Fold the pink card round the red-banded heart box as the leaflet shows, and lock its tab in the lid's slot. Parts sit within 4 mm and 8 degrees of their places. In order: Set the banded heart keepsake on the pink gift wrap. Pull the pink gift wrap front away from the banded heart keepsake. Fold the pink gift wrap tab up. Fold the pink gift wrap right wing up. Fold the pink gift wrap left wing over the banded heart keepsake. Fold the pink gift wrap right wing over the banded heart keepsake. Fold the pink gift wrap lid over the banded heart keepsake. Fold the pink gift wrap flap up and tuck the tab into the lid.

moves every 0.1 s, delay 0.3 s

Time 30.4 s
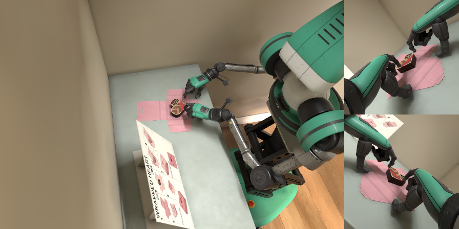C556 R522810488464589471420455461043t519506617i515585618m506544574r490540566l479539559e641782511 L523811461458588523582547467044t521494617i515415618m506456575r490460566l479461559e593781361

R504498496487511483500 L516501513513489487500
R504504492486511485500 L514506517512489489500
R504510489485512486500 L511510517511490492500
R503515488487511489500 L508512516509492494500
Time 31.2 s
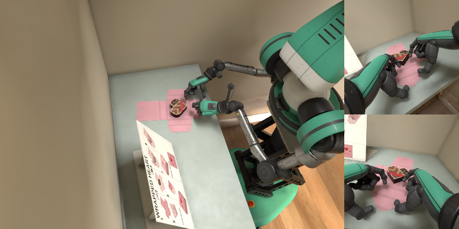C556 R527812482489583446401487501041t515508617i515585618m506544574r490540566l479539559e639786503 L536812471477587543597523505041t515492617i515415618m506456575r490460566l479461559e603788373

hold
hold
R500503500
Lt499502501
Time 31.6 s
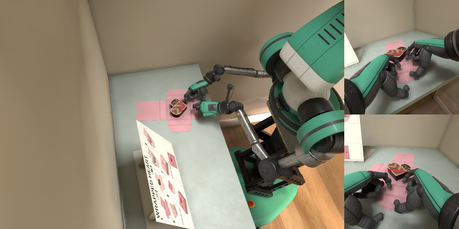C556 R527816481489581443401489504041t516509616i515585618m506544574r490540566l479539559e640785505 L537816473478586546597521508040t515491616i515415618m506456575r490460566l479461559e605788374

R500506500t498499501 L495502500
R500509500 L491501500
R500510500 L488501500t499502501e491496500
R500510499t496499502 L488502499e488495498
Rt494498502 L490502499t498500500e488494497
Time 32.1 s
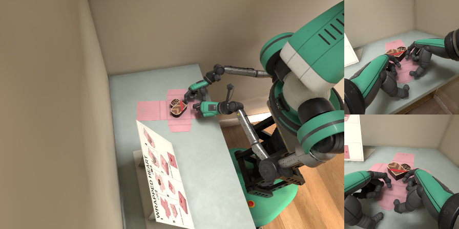C556 R527816481489581443401490504040t517509616i515585618m506544574r490540566l479539559e640785506 L536816473478586546598520508041t516492617i515415618m506456575r490460566l479461559e604788374

Rt492498502 L493502499e490495497
L495501499t497499500e493496498
Rt490497502 L496500499
L495499498
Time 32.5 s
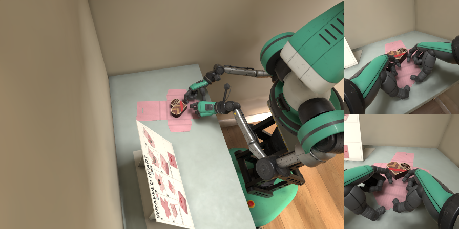C556 R527816481490581443401490504040t520510616i515585618m506544574r490540566l479539559e640785506 L533815473478586546598520508043t516493617i515415618m506456575r490460566l479461559e600786374

Rt489497501 L495499498t497498499
Rt488497501 L494498498t497497499
Rt487496501 L494498499t497496499
R500506498501500501500t486496501 L495494498t498495499
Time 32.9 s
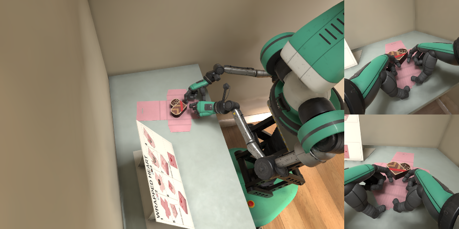C556 R527816481490581442401491504039t519510617i515585618m506544574r490540566l479539559e640785506 L532815473478586546598520508044t516494618i515415618m506456575r490460566l479461559e599785373

R500502498t486495501 L497490496t499494498
R500502499t486494500 L499489492
R500503500t487495500 L504491490t501500500
Rt488495499 L506493488t502502501
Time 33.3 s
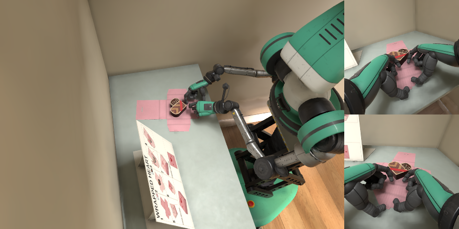C556 R527816481490581442400491504039t517510617i515585618m506544574r490540566l479539559e639785506 L531814472478586545597521509042t513492617i515415618m506456575r490460566l479461559e598785373

L507493488
Rt490495499 L504495492
L502497497
hold
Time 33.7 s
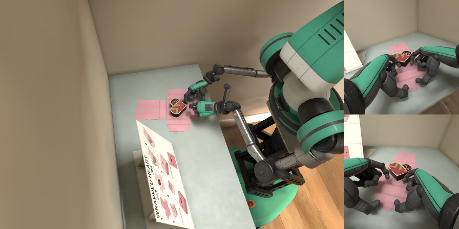C556 R527815480490581443401491504040t514509618i515585618m506544574r490540566l479539559e640785506 L532810468478586545597521509040t515491617i515415618m506456575r490460566l479461559e599786368

hold
Rt491496499
hold
Rt492495499
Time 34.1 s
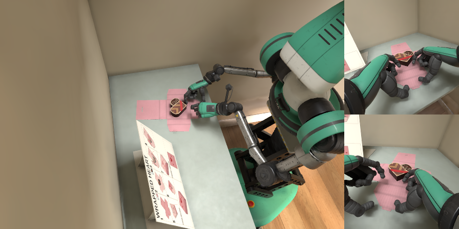C556 R527815480489581443401490505041t514508617i515585618m506544574r490540566l479539559e640785506 L533809466478586545597521508041t515491617i515415618m506456575r490460566l479461559e600786368

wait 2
Rt493495499 L502505508500501500500
L505510514e498500509
Rt494496499 L505513516500502500500
L503512513
Rt494497499 L502511508
Rt494496499 L500510504
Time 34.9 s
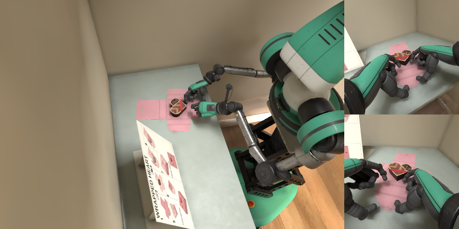C556 R527815480489581443401490505041t513508617i515585618m506544574r490540566l479539559e640785505 L535811470478586546598521507041t515491617i515415618m506456575r490460566l479461559e599786370

R501507501 L496506502
R501509501t495495500 L492503501
R501509502t495495500 L490502500
Rt495494500 L490501500
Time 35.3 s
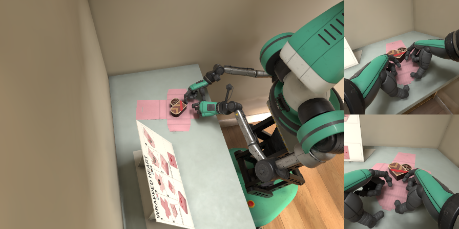C556 R527816480489581443401490505041t513508616i515585618m506544574r490540566l479539559e640785505 L535816473479586546598521506041t516491617i515415618m506456575r490460566l479461559e600786372

Rt494493500 L493501500t498500500
R501508500
Rt493492500 Lt498499500
Rt492492500
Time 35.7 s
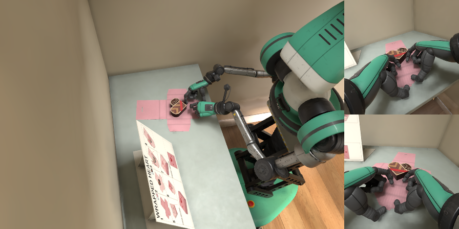C556 R527816481490581443401491505041t516508615i515585618m506544574r490540566l479539559e640785506 L532816473479586546598521506042t516492617i515415618m506456575r490460566l479461559e599785373

Rt492491499 Lt498498500
R501509500 L497502499t497498500
L495502499
Rt492491500 L495501499
R501509500t491490500 L495501499499500500500t497497499
L494500499t497496499
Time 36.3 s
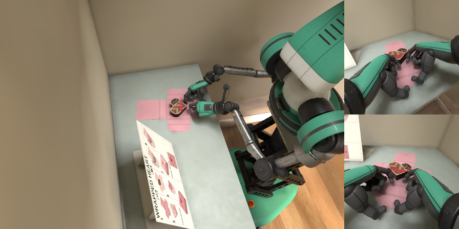C556 R527816481490581443401491505042t516507615i515585618m506544574r490540566l479539559e639785506 L532815473479586546598520506043t516494618i515415618m506456575r490460566l479461559e598785373

Lt497495499
R502509500t491492500 L494499499
Rt491490500 L494498499t497493498
Rt491492500 L493497498
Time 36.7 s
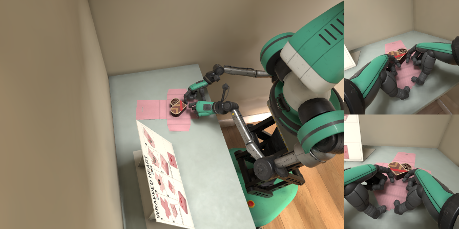C556 R527816481490581443401491505042t516507615i515585618m506544574r490540566l479539559e639785506 L531815473480586546598520505045t515495618i515415618m506456575r490460566l479461559e598785373

Rt490489500 L494496498t498492498
R502505500 L496493497t499492498
R502501500t490489500 L499491496
L504490494t502502500
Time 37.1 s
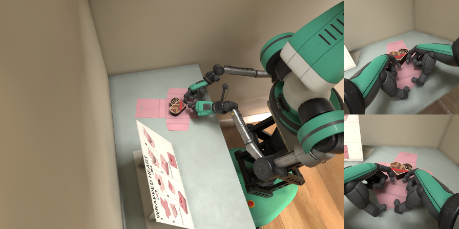C556 R527816481490581443401491505040t516509615i515585618m506544574r490540566l479539559e639785506 L530814473480586546598520506042t514492617i515415618m506456575r490460566l479461559e597785373

R502503501t492490499 L506491490t502504501
Rt494492499 L507493487e501500485
L507494488
Rt496493499 L504496492t500501500
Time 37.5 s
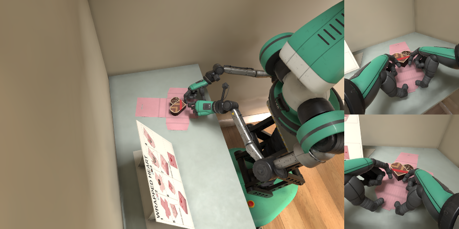C556 R527815480490581443401491505045t512504616i515585618m506544574r490540566l479539559e640785506 L531811470479586546598520506039t514490616i515415618m506456575r490460566l479461559e598785370

hold
Rt497493499
hold
Rt497494499 L500500502500501500500
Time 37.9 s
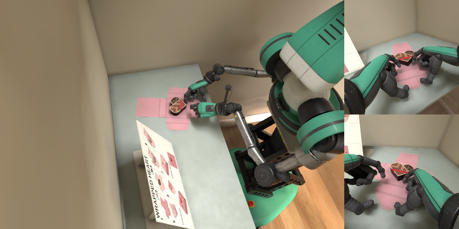C556 R527815481490581443401490504046t512503616i515585618m506544574r490540566l479539559e640785506 L533809466479586546598520506041t515492617i515415618m506456575r490460566l479461559e598785366

R502505501500503499500 L502504509498507501500
R502505502500506496500t498494500 L505508516496513501500
R502506503500508495500t498494500 L505510518495515500500
R501506503499508495500 L504511517496513500500
R501506503499508495500e503500498 L502512512498508500500
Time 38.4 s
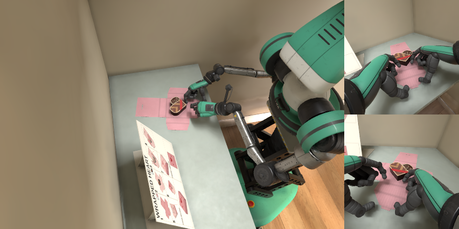C556 R527816481489581443401493509047t513502615i515585618m506544574r490540566l479539559e640785505 L534810470482588545598521496041t515492617i515415618m506456575r490460566l479461559e596784367

R501506502500507496500t498495500e503497505 L500511507499503500500
R501508501501505498500e503497505 L496506503
R502512501 L493502502
R502512500 L491501500
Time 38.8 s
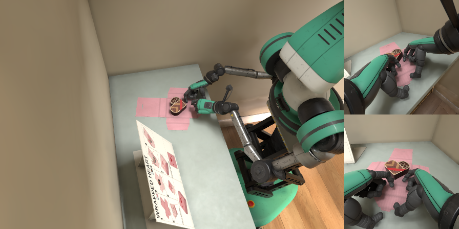C556 R527817482489581443402500520049t513500615i516585618m506544574r490540566l479539559e640785504 L535815475488589543596521483041t515492617i515415618m506456575r490460566l479461559e594783369

R502512500500500499500t498497500i498501500 L491501500
Ri497501500 L491501500
L492501501
Rt497497500i496502500 L494501501500500500500
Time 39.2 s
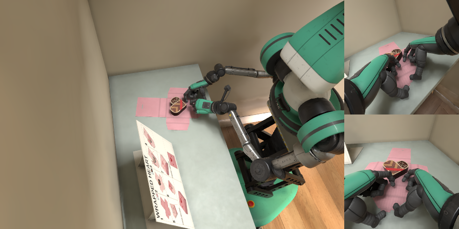C556 R526817483488581443402500521050t515499615i517584618m506544574r490540566l479539559e640785505 L532816475488589543596521483042t515492617i515415618m506456575r490460566l479461559e593782370

Lt499497500
Lt499496500
Ri496502501 L497502500t499495500
Lt499494500
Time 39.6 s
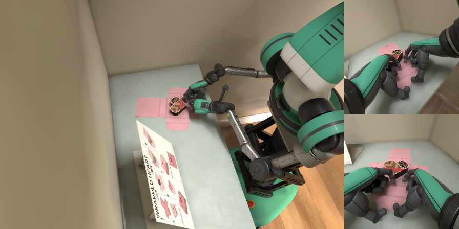C556 R527817483488581443402500521050t515499615i516585617m506544574r490540566l479539559e640785506 L531815475489589543596520483045t516495617i515415618m506456575r490460566l479461559e592781371

Ri496502501 L496502499t499494499
Rt497497500i496502501 L494502499
Ri495502501 L493501499t498494498
Rt496497500 L493500500t497493498
L494499500
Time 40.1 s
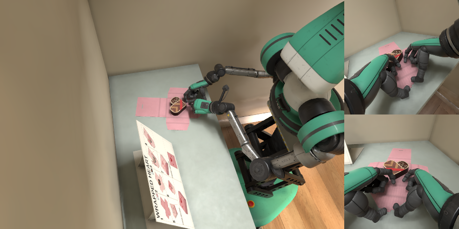C556 R527817483487581443402499521050t515499615i516585618m506544574r490540566l479539559e641785505 L531815475489589543597520483043t517494618i515415618m506456575r490460566l479461559e592781370

L494498500t497492497
L494498500t497492497
L494498500
Ri497500501 L494498500t497493497
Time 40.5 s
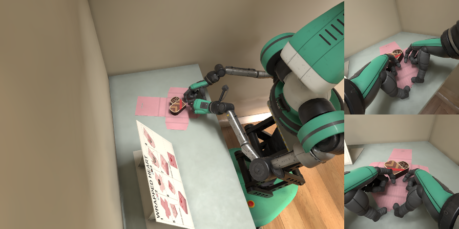C556 R526817482486581443402499521050t515499615i515586618m506544574r490540566l479539559e641785505 L531815475489589543597520483043t516494618i515415618m506456575r490460566l479461559e592781370

hold
L498499501t500501500e497497498
Lt502504502
Lt502505502
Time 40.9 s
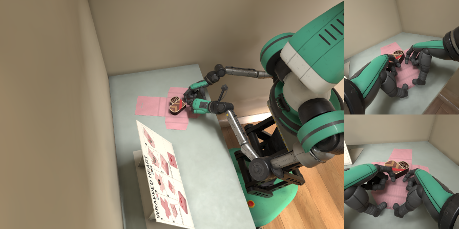C556 R526817483486581443402499522051t515498615i514585618m506544574r490540566l479539559e641785505 L529814475488589543596521483036t513486615i515415618m506456575r490460566l479461559e591781371

Rt495498500
hold
hold
R502501501501501499500t500513493i500495493 L499497499501499501500
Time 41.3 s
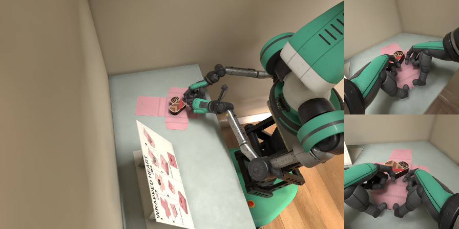C556 R526817483486581443402499522051t515498615i515585618m506544574r490540566l479539559e641785505 L529814475488589543596521483041t515491616i515415618m506456575r490460566l479461559e591780370

R502490502501502500500t501515493 L499493497501497501500
R498475504501500504500i501495493 L497492494502494501500
R492465507502496506500t501507499i501498500 L496493492503492501500
R477466511507490505500t500502499i500499498 L495495490503491501500
R461471515512486501500 L494497490503491501500
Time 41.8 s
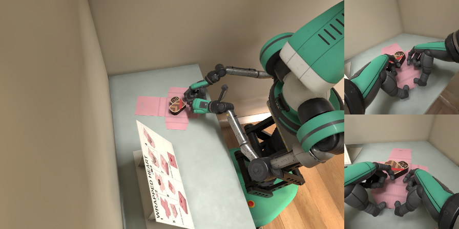C556 R527814483485582444403498523036t515511610i515580612m506544574r490540566l479539559e642784505 L529812474486589544597522486041t515491617i515415618m506456575r490460566l479461559e592781370

R448479518516485498500 L493501492502491501500
R443484517518485496500 L494504494502493501500
R440489509520485496500 L497506496501496501500
R439493500521486496500e419476509 L499507498500498500500
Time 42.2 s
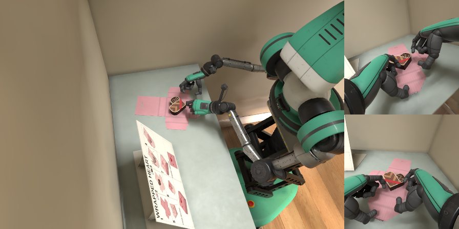C556 R516801489489587452401492508031t515515608i515579609m506544574r490540566l479539559e623782519 L527810470479586546597524499041t515491617i515415618m506456575r490460566l479461559e595783370

R439499490521486496500e421478491 L500508500
R438502483520487497500e425480477 L500508501
R439507480518488498500 L500508500
R441510481514491499500 L500507500
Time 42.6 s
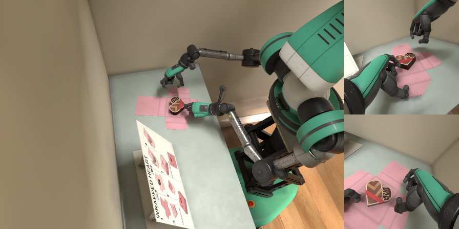C556 R492798493503597478401500486032t515515608i515579609m506544574r490540566l479539559e589773524 L525813469476586545597524505041t515491617i515415618m506456575r490460566l479461559e596784370

R444515484508495500500 L500504500
R449521486
R464527487501499502500 Lt499501501
R480529487
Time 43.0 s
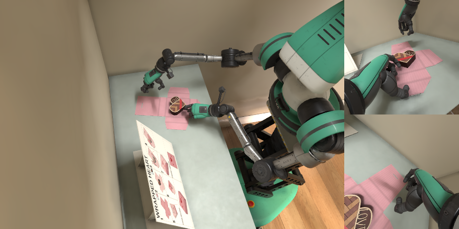C556 R467801489510599501404510473032t515515608i515579609m506544574r490540566l479539559e564764510 L525815469476586546597524505041t515491616i515415618m506456575r490460566l479461559e597784371

R491529489501500502500
R497526491 Lt499502501
R499521494
R500516497 Lt498503501
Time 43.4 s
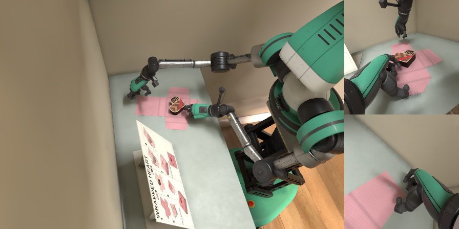C556 R454811485510599502405510472032t515515608i515579609m506544574r490540566l479539559e555759499 L525815469477586546597524505040t516490617i515415618m506456575r490460566l479461559e597784371

R500509499
hold
Lt498503501
hold
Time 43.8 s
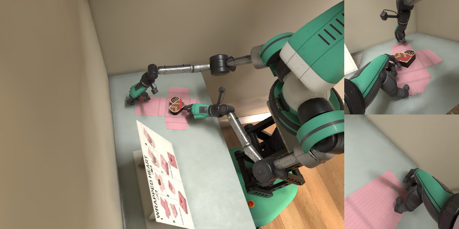C556 R453819483509600503404509472032t515515608i515579609m506544574r490540566l479539559e555760496 L525815469477586546597524505040t516491617i515415618m506456575r490460566l479461559e597784371

Lt498504501
hold
R503501501 L500505501t498504500
R509501504i500501500 L500507501
R511502505
R507502504 L500507501t497505501
